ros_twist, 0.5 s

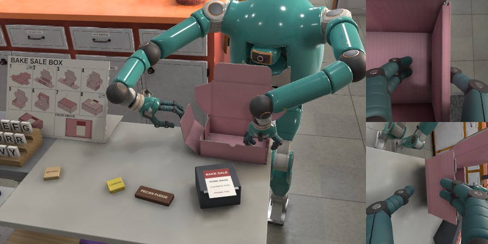R 526 -224 854, -47 65 -60, -8 64 76, 45, tips 0 -31 146, 12 31 147, -12 30 146. L 479 83 785, -41 -2 -91, -10 99 3, 52, tips 0 35 146, 12 -33 147, -12 -34 146. Base. Camera 1544 290 1600, -75 -36 -55, -40 91 -5

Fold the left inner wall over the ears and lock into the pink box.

right_twist: {linear: {x: -0.014, y: 0.125, z: 0.002}, angular: {x: -0.09, y: 0.04, z: 0.06}}
right_gripper: {position: 0.045}
right_thumb: {thumb_x: 0.000, thumb_y: 0.000, thumb_z: 0.000}
right_index: {index_x: 0.000, index_y: 0.000, index_z: 0.000}
right_middle: {middle_x: 0.000, middle_y: 0.000, middle_z: 0.000}
left_twist: {linear: {x: 0.000, y: 0.000, z: 0.000}, angular: {x: 0.00, y: 0.00, z: 0.00}}
left_gripper: {position: 0.062}
left_thumb: {thumb_x: 0.000, thumb_y: 0.000, thumb_z: 0.000}
left_index: {index_x: 0.000, index_y: 0.000, index_z: 0.000}
left_middle: {middle_x: 0.000, middle_y: 0.000, middle_z: 0.000}
cmd_vel: {linear: {x: 0.000, y: 0.000}, angular: {z: 0.000}}
